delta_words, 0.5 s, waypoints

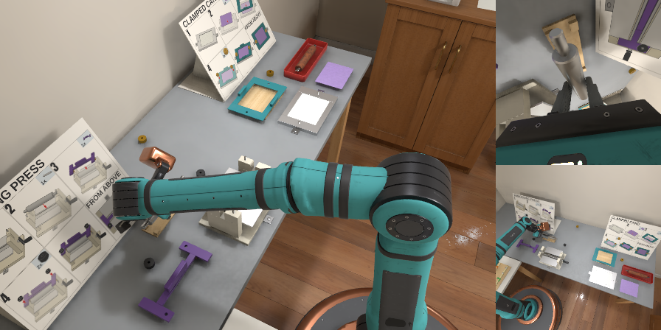R -226 920 700, 9 80 59, -87 -23 45, 27. Camera 1795, -1 75 67, 100 1 0

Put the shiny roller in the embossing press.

R right 84 up 87 away 10 tipaway 1 tipleft 2 close 27
